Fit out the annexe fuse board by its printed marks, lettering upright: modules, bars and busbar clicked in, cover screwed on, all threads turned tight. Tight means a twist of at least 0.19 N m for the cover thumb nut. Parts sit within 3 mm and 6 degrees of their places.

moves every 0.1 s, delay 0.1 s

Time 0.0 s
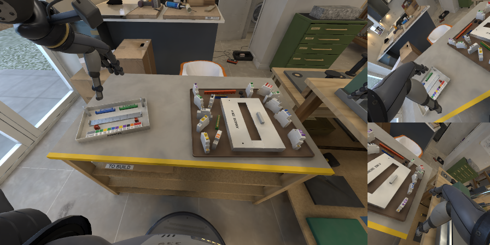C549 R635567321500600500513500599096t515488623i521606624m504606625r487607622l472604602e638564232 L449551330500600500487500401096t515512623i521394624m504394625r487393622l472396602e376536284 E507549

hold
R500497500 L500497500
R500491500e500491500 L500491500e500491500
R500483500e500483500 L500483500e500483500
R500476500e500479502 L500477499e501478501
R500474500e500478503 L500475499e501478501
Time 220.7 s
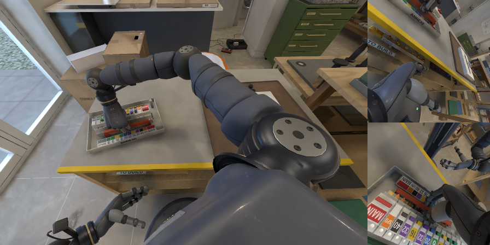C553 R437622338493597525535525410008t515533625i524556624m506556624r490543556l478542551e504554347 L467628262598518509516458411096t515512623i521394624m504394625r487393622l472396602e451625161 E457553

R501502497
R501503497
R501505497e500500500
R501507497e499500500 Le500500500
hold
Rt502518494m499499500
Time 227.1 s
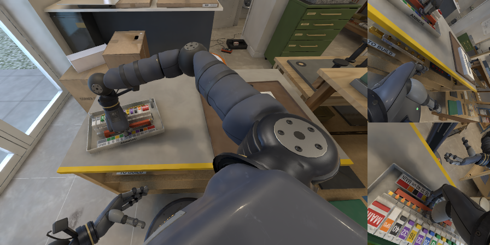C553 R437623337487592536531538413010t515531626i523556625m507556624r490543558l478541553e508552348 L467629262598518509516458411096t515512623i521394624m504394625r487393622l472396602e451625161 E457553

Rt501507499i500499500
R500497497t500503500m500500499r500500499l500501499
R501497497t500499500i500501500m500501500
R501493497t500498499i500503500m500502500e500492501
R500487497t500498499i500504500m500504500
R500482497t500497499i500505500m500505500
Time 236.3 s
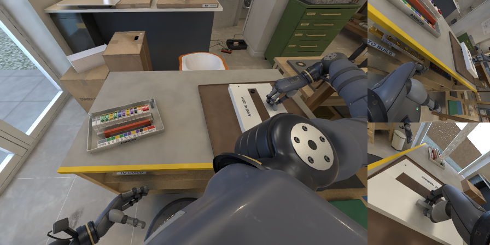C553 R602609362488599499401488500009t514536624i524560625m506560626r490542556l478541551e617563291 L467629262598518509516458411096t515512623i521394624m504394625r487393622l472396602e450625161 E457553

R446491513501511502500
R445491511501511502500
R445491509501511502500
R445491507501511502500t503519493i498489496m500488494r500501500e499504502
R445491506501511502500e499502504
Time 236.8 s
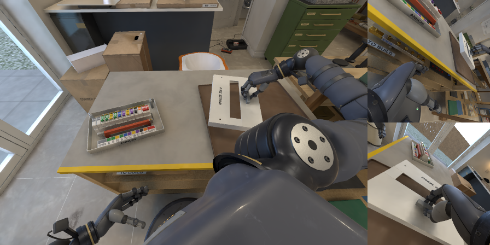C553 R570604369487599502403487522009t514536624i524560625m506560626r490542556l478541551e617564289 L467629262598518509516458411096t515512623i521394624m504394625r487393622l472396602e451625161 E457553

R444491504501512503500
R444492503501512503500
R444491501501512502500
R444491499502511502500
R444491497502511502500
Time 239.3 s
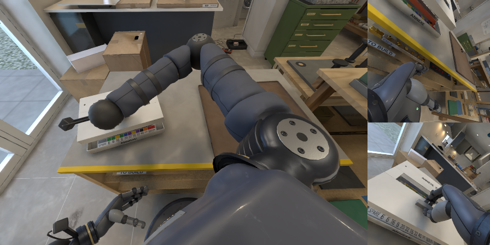C553 R436604335491597523466475591009t515536624i524560625m506559626r490543556l478541551e511548350 L467629262598518509516458411096t515512623i521394624m504394625r487393622l472396602e451625161 E457553

hold
hold
hold
hold
hold
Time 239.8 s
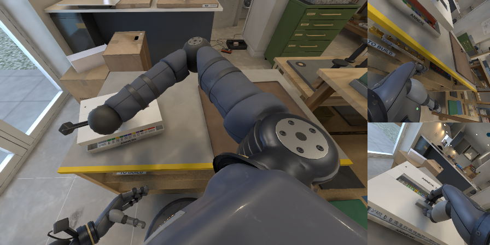C553 R435605335491597523467475591009t515536624i524560625m506559626r490543556l478541551e510549349 L467629262598518509516458411096t515512623i521394624m504394625r487393622l472396602e451625161 E457553

hold
hold
R501498500
hold
Rt501518493
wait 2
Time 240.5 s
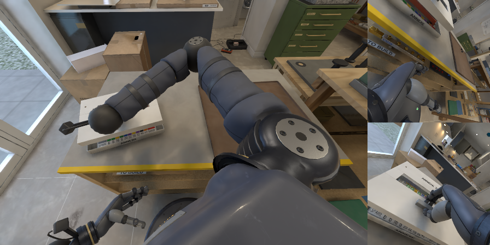C553 R435605335491597523467475591009t515536624i524560625m506559626r490543556l478541551e511549349 L467629262598518509516458411096t515512623i521394624m504394625r487393622l472396602e451625161 E457553

R501502498502499502500
R503506497503497505500
R503509497502497505500
R502510498501497504500
R501511499
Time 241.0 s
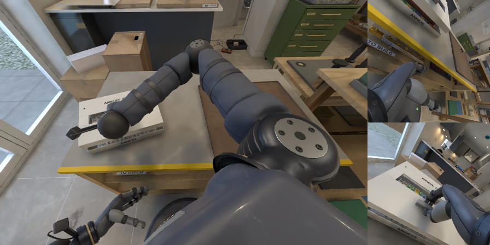C553 R436608334485596525465471589009t515536624i524560625m506559626r490543556l478541551e512551350 L467629262598518509516458411096t515512623i521394624m504394625r487393622l472396602e451625161 E457553

R501511499
R500509499
R500506500
R500503502
R499501503
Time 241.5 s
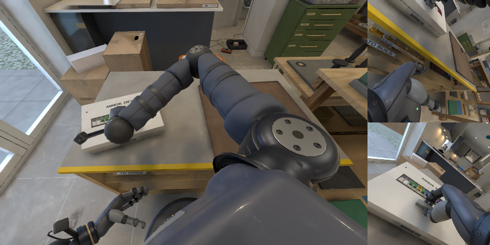C553 R436613334484595525464471589009t515536624i524560625m506559626r490543556l478541551e513555350 L467629262598518509516458411096t515512623i521394624m504394625r487393622l472396602e451625161 E457553

R498500504
R498500504
R499499503
hold
hold
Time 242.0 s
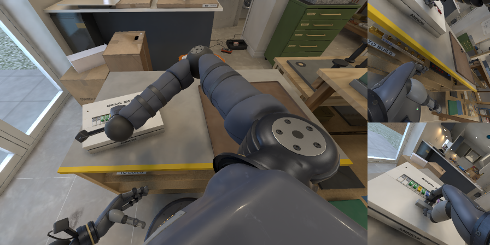C553 R435614336484596525464471589009t515536624i524560625m506559625r490543556l478541551e513555350 L467629262598518509516458411096t515512623i521394624m504394625r487393622l472396602e451625161 E457553

hold
hold
R500498502498499500500
R500498504496498500500
R501498505495499499500e509495503
R500498504495500498500e505494502
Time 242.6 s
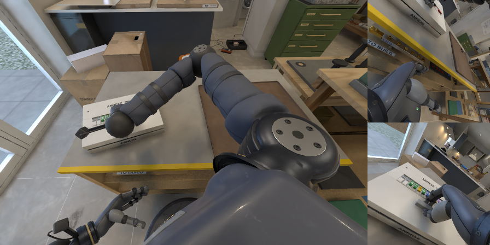C553 R435614337484597519462476590009t516535624i524559625m506558625r490543556l478541551e516554351 L467629262598518509516458411096t515512623i521394624m504394625r487393622l472396602e451625162 E457553

R500500503495500498500e505495502
R500501503496500499500
R500503502
R501506501
R501506501
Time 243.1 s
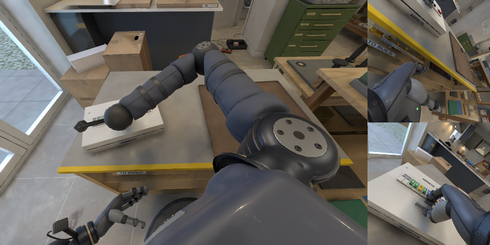C553 R435615337486598513462483591009t515535624i523559625m506558625r490543556l478541551e517553352 L467629262598518509516458410096t515512623i521394624m504394625r487393622l472396602e451625162 E457553

R501505501
hold
R501503501500500499500t500515495i498492497m499491495
Rt500505499i499497499m500497499
R501502501500500500500t500499500i500501500m500501500
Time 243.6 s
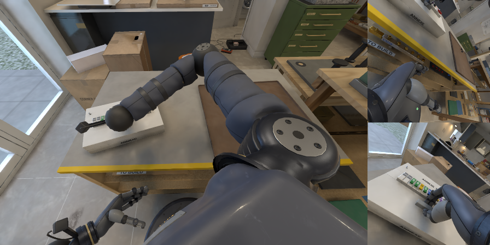C553 R435615337486598512462483591009t515535624i523560625m506559625r490543556l478541551e517554352 L467629262598518509516458410096t515512623i521394624m504394625r487393622l472396602e451625162 E457553

Rt500497500i501502500m500502500
Rt500496500i500503500m500503500
Rt499495500i500504500m500504500
Rt499486500i500511500m500512500r500498503l500500503
Rt499482500i500511500m500513500r500497504l500499503
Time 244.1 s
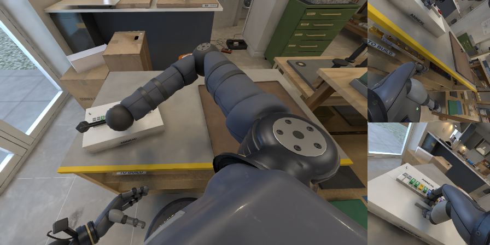C553 R435615337486598513462483591020t516530624i523566625m506565625r490542557l478541552e517554352 L467629262598518509516458411096t515512623i521394624m504394625r487393622l472396602e451625162 E457553

Rt499481500i500509500r500498506l501498506
Rt499483500m500508500l500499503
Rt499487501m500508501l500500503
R501502500t499492501i500499500m500506501r500500502l500500502
R505492502500501499500m500505501r500500502
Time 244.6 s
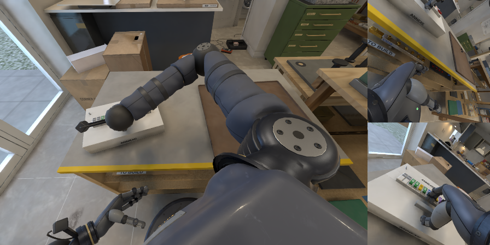C553 R435615337486598513462483591045t515514624i523575625m506574625r490540563l478540557e517553352 L467629262598518509516458410096t515512623i521394624m504394625r487393622l472396602e451625162 E457553

R511481506500502499500t499497501r500500502l500500502
R526481512499505499500t500505501m500499500r500500502e525487506
R542488519499508499500t500508500m500497500e539491507
R552495525499509499500t500507500l501499501e549495504
R555498528499510499500t500504500e556496502
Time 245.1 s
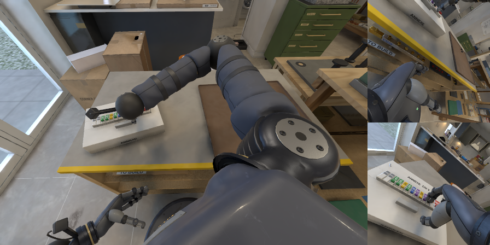C553 R452608345489599513472484595042t515518624i523574625m506574625r490540566l478539560e534549354 L467629262598518509516458410096t515512623i521394624m504394625r487393622l472396602e451625162 E457553

R557500528498511499500e558498497
R557500528498511498500e560500493
R557500528498511498500t500501500e560501488
R557500528499511498500e559501483
R557500528499511498500e556500478
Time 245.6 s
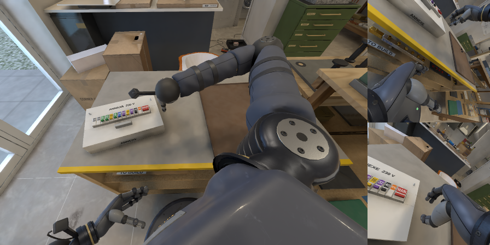C553 R481608359493599511490488599039t515519625i523574625m506574625r490540566l479539560e561549351 L467629262598518509516458411096t515512623i521394624m504394625r487393622l472396602e451625161 E457553

R556499528499511499500
R556499528498511499500
R557500529498511499500
R557500529499510499500
R557501528499510499500
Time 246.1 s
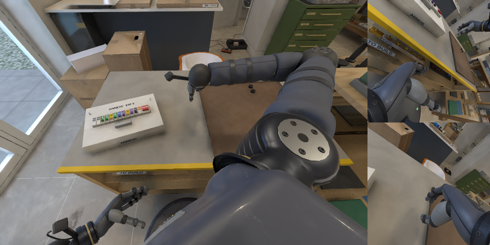C553 R513607375497600509510491599039t515520625i523574625m506574625r490540566l479539560e589550336 L467629262598518509516458411096t515512623i521394624m504394625r487393622l472396602e450625161 E457553

R557501528498511499500
R557502528498511499500
R557502528499511499500e518505476
R557503528499511499500e515505479
R557503529498511499500e511504484
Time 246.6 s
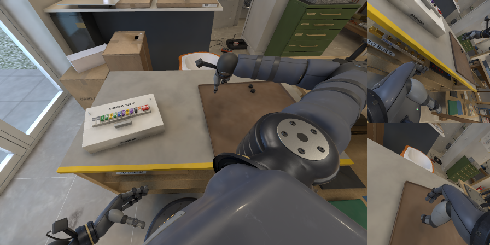C553 R548608392500600506532494595039t515520625i523574625m506574625r490540566l479539560e606551318 L467628262598518509516458411096t515512623i521394624m504394625r487393622l472396602e450625162 E457553

R557504529498511500500e507502489
R557505528499511500500e505501492
R557505528499511499500e502500497
R557505528498510499500e499501501
R555505528498510500500
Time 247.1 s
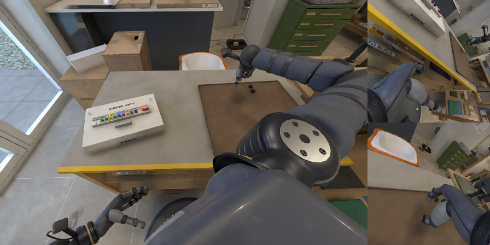C553 R580611407501600502550498586039t515520625i523574625m506574625r490540566l479539560e608553315 L467629262598518509516458411096t515512623i521394624m504394625r487393622l472396602e450625162 E457553

R551506526499510500500
R545507522499509500500
R534509517500507499500
R523511512500504499500
R512507507500502500500
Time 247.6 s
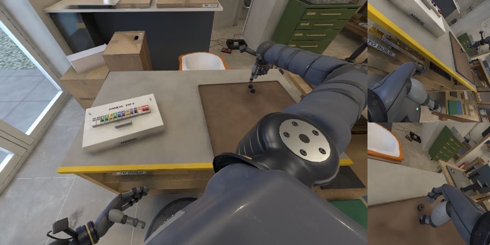C553 R602616418500600499562500578039t515520625i523574625m506574625r490540566l479539560e604552321 L467629262598518509516458411096t515512623i521394624m504394625r487393622l472396602e451625161 E457553

hold
hold
hold
hold
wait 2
R500510500
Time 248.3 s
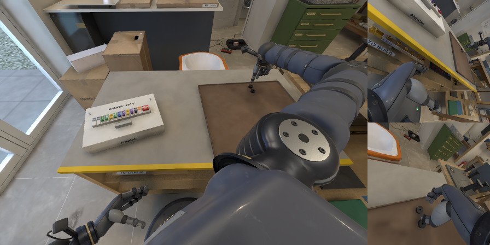C553 R603616418500600500563500578039t515520625i523574625m506574625r490540566l479539560e604552321 L467629262598518509516458411096t515512623i521394624m504394625r487393622l472396602e450625161 E457553

R501519501
R501523502
R500521501501500500500
R500517500
R500512499
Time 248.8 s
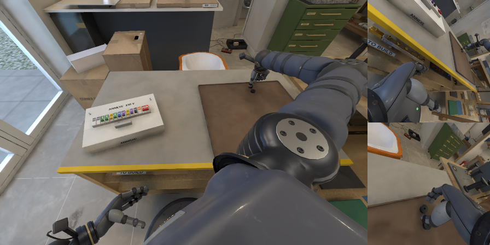C553 R603626419500600500563500578039t515520625i523574625m506574625r490540566l479539560e601551324 L467629262598518509516458411096t515512623i521394624m504394625r487393622l472396602e450625161 E457553

hold
R500501500
hold
R500500500t500506500i500495500m500495500
hold
Rt500506500i500495500m500495500
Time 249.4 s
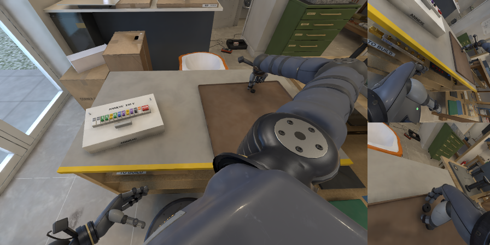C553 R603629419500600500563499578034t515523625i523571625m506571625r490540566l479539560e601551325 L467629262598518509516458411096t515512623i521394624m504394625r487393622l472396602e451625161 E457553

R500500500t500505500i500495500m500495500
Rt500505500i500495500m500495500
Rt500505500i500495500m500495500
Rt500505500i500495500m500495500
Rt500500499i500495500m500500499
